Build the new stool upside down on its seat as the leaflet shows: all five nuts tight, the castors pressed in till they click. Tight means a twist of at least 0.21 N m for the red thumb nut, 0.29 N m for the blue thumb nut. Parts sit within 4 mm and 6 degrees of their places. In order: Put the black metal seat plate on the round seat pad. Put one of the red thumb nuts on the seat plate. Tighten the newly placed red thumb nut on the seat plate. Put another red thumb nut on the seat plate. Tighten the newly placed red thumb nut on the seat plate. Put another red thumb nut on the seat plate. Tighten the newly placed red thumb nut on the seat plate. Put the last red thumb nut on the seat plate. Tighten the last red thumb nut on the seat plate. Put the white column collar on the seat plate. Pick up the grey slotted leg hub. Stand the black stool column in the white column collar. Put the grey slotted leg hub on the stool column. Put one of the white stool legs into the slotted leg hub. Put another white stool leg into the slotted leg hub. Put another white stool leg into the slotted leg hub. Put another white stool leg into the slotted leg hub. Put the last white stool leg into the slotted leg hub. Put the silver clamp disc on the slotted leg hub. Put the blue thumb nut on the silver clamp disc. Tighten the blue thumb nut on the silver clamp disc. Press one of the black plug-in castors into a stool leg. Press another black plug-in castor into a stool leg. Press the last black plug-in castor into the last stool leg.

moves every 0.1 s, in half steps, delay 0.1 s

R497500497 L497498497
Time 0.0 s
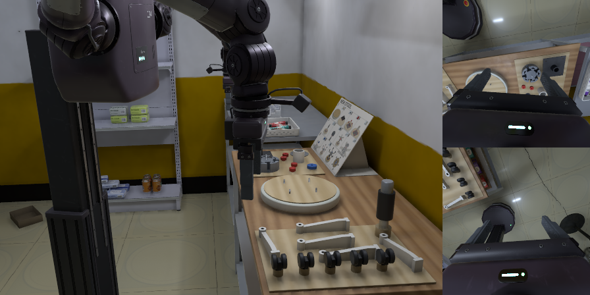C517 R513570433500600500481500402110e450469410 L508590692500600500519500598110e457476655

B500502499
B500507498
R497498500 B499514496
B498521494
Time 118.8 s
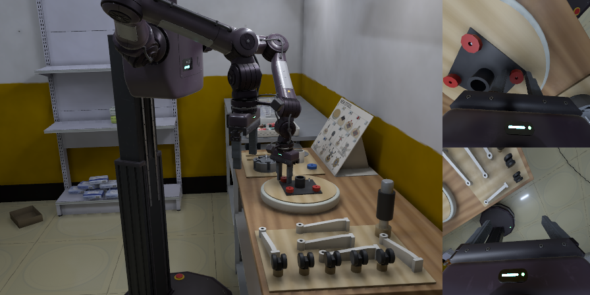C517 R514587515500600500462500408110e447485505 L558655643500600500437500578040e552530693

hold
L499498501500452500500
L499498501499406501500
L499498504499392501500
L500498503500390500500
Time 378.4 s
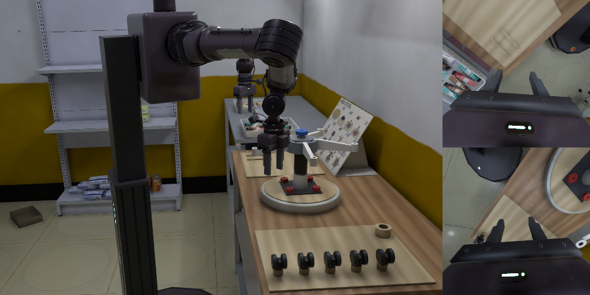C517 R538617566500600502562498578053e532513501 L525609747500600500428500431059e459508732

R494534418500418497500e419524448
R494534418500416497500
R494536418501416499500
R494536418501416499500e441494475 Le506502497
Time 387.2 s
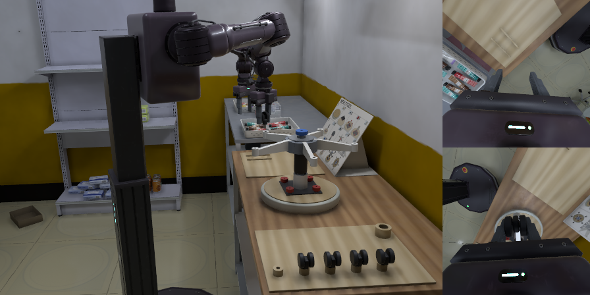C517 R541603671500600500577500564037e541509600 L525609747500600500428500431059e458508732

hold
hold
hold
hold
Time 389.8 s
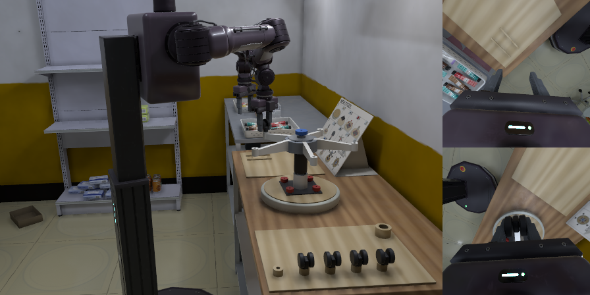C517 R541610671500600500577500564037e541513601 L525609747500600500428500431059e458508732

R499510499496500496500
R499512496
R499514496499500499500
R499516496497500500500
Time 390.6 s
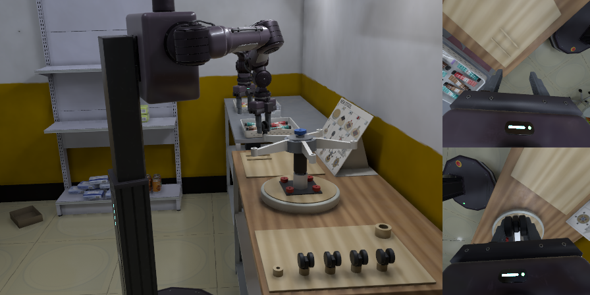C517 R541613672504600496577500564037e537515606 L525608747500600500428500431059e459508732

R501494493
R500500494
hold
hold
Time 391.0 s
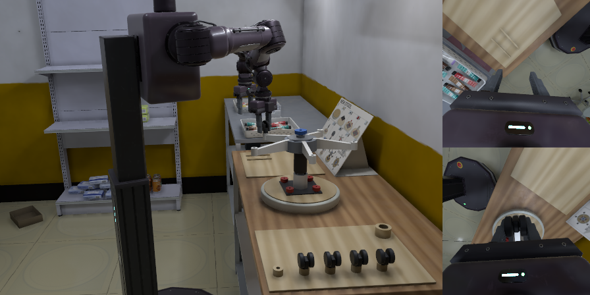C517 R541612672503600497577500563037e537514605 L526609747500600500428500431059e459508732

hold
R497496489501496501500
R496490484503494503500
R494486483503494503500
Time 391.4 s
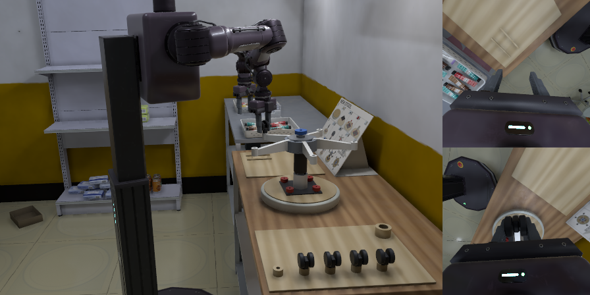C517 R540611671502600498576500565037e538514604 L525609747500600500428500431059e459508732

R496486484503496503500
R497490489
R499494493497498500500
hold
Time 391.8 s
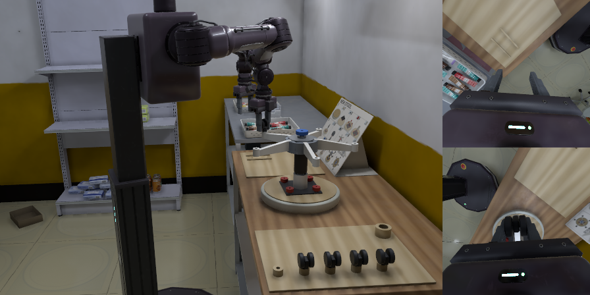C517 R540609669500600501574500567037e542512599 L525609747500600500428500431059e458508732

hold
R497498494497500497515
hold
hold
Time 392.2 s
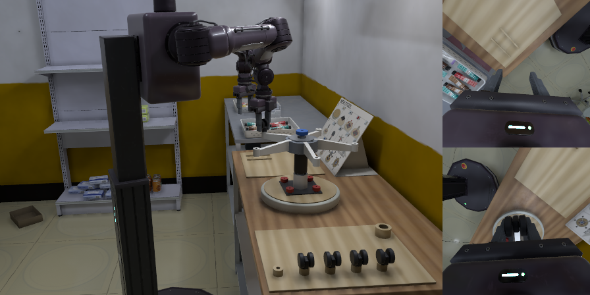C517 R540609669499600501574500567037e542512599 L525609747500600500428500431059e458508732

R500496494
hold
hold
hold
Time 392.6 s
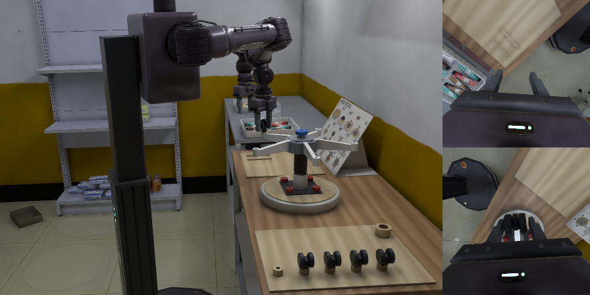C517 R540609669500600500574500567052e542512599 L525609747500600500428500431059e458508732

hold
hold
hold
R499474496
R499446496
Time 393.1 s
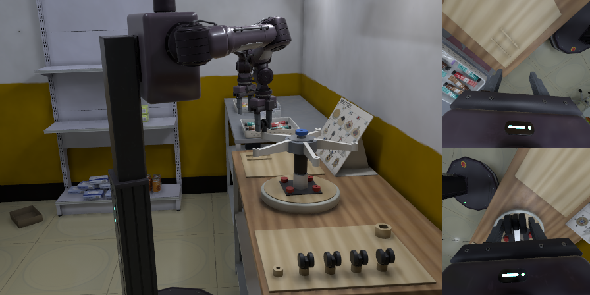C517 R540609669500600499574500567052e541512600 L525609747500600500428500431059e458508732

R500426489500498500500e501448487
R503420475501492501500e504432476
R510436439501476501500e520440446
R515460402500460500500
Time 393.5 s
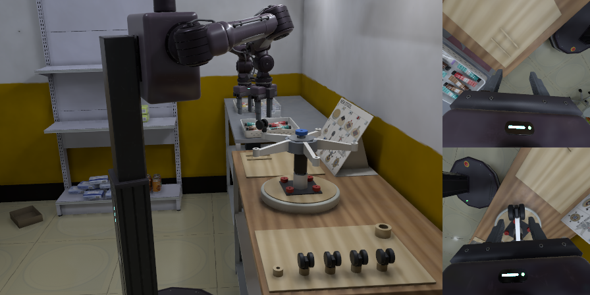C517 R540595667500600500572500570052e542501596 L525609747500600500428500431059e458508732

R521482383500452500500
R522500378500450500500
R519516378500450500500
R519522381500450500500
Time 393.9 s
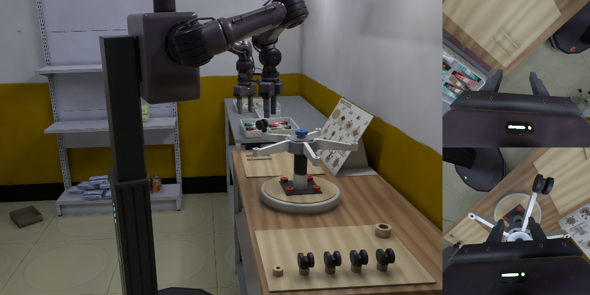C517 R545590643501600501544499590052e550494573 L525609746500600500428500431059e458508732

R519526384500450500500
R519530384500450500500
R519534384500452500500
R521536383500452500500
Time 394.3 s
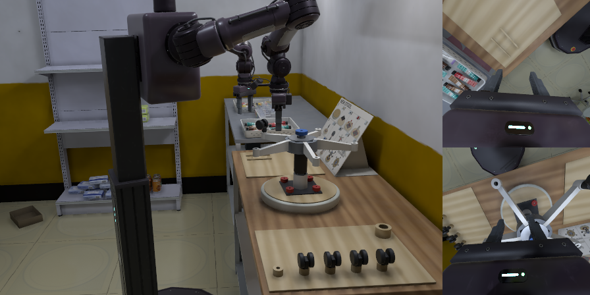C517 R550596618500600501507499600052e552494550 L525609747500600500428500431059e458508732

R519538384500452500500
R519540387501452499500e474546393
R518542388501452499500e464572386
R518544385500452500500e453568394
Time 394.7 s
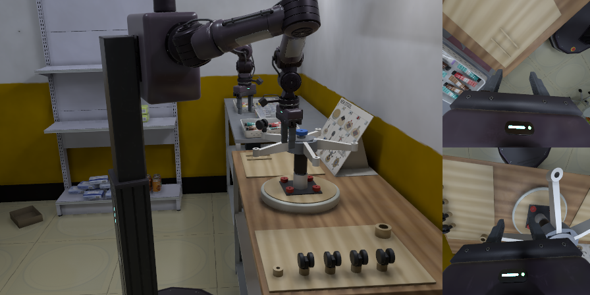C517 R554604593500600503471498596052e548500526 L525609747500600500428500431059e458508732

R519546387499452499500e446558410
R519546387500452497500e439544420
R519546390501452499500e438536432 Le508498497
R519548390501452499500
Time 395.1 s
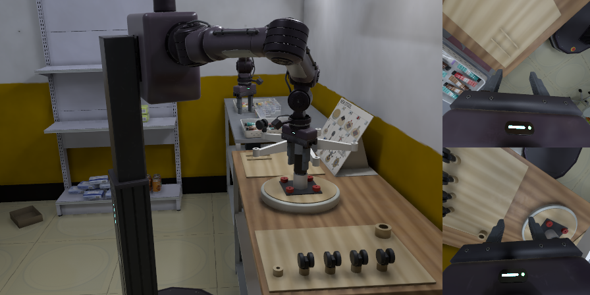C517 R559615568500600503439497579052e535513504 L525609746500600500428500431059e458508732

R518550391500454497500
R518548391500454497500
R518548391501452499500
R517550392501452499500
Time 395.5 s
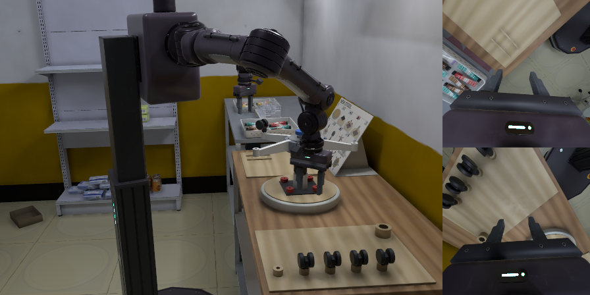C517 R564626544500600504415498553052e522517493 L525608746500600500428500431059e459508732

R518550394500454497500
R517550395500454497500
R517546401501456496500
R515542411501462496500
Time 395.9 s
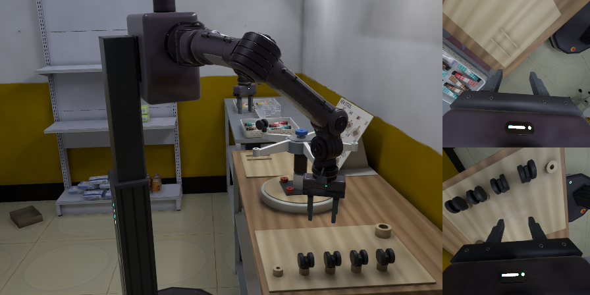C517 R568637520499600505402498520052e518519491 L525608746500600500428500431059e459508732

R511534432501470499500
R508522455500478500500
R503508477499490499500
hold
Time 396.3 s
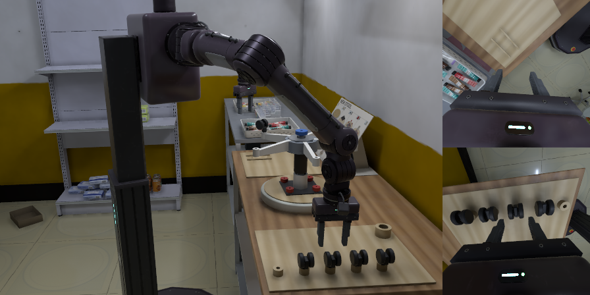C517 R571645504499600506400499496052e520521492 L525608746500600500428500431059e459508732

R497498500
R497498500
hold
hold
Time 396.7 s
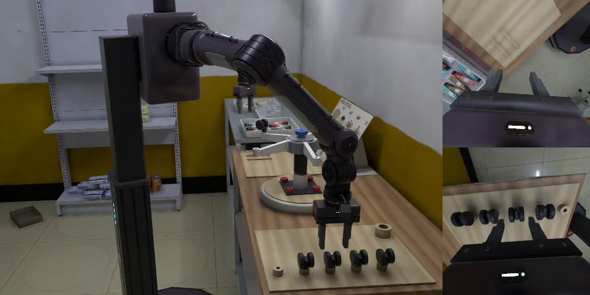C517 R571646503500600505400500495052e520521492 L525608746500600500428500431059e459508732

R497498503
R497498506
hold
hold
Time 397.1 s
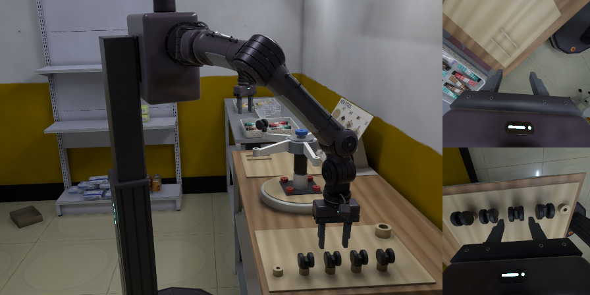C517 R571646504500600505400500495052e520521492 L525608746500600500428500431059e459508732

hold
R496520501
R496544504
R497554503
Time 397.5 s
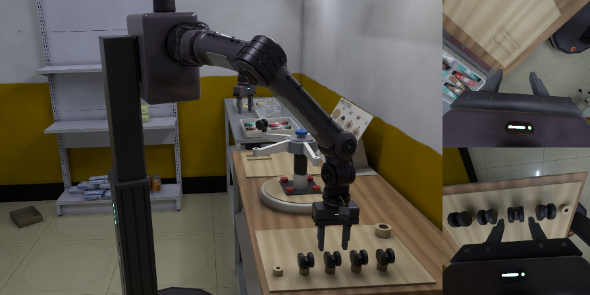C517 R571649504500600505400500495052e521521493 L525608746500600500428500431059e459508732

R499552501
R497540500
R496528501
R496514501
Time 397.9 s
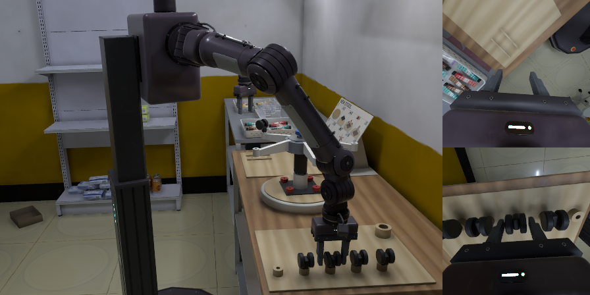C517 R571659505499600505400500495052e528526498 L526609746500600500428500431059e459508732

R497502500
hold
R499498499500500500460
R499498499500500500460
R499498501500500500460
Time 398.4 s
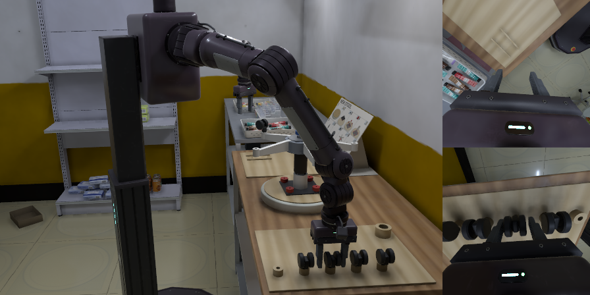C517 R571661505500600505400500496052e529528499 L525608746500600500428500431059e459508732

hold
R497498500500500500460
R497498500500500500462
hold
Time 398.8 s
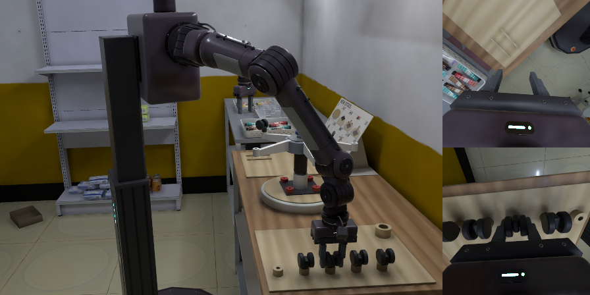C517 R571661505500600505400500496038e529528499 L525609746500600500428500431059e459508732

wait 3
R497474500
R497450500
R497436500
R496430504
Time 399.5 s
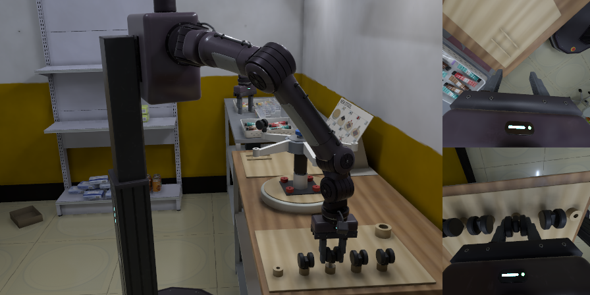C517 R571656505500600505400500496037e526525496 L526609746500600500428500431059e459508732

R489424523500506500500
R480420542499514501500
R472418562499522501500
R463420576499526501500
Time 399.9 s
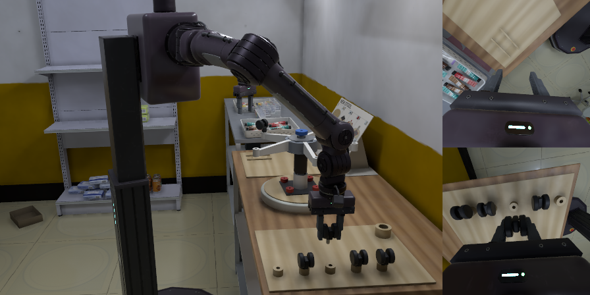C517 R569639509500600505400500501037e515519489 L525608746500600500428500431059e459508732

R458426585499528501500
R458434591500530503500
R458442593500530503500
R456446595499532501500
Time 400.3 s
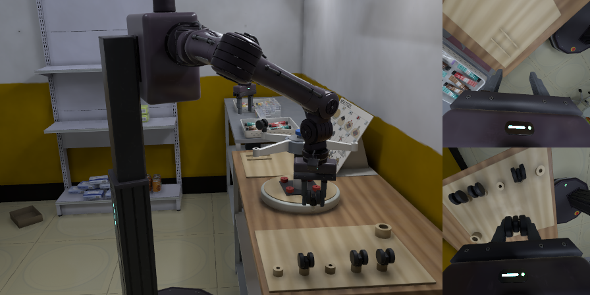C517 R560623528500600504402499522037e508518486 L525608746500600500428500431059e459508732

R454450598499532501500
R454454601499532501500
R454460601499534501500
R452464602500534503500e579490545
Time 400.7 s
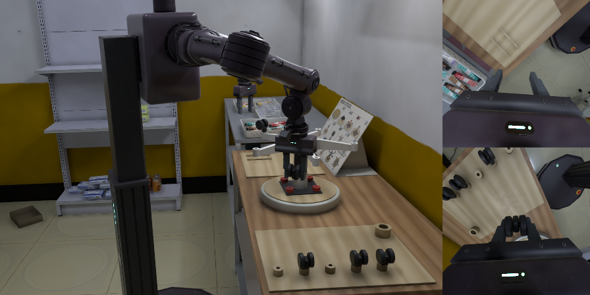C517 R551612549500600503410499545037e514518488 L525609746500600500428500431059e459508732

R451470603501534501500e589484561
R451474603500536500500
R451476606499536501500e598480597
R449478605499536501500e595468614
